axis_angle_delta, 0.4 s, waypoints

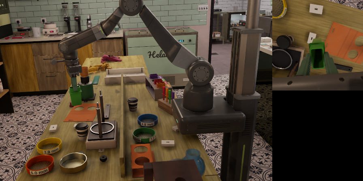R 672 -124 220, 1 0 -100, 32 -95 0, 29. Base. Camera 395 1188 657, -3 -94 -34, -100 5 -4

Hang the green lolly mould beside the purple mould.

position: -11.0 -11.0 0.3; rotation: -0.04 0.08 -1.00 2.8; gripper: 2.4
base: 0.0 0.0 0.0
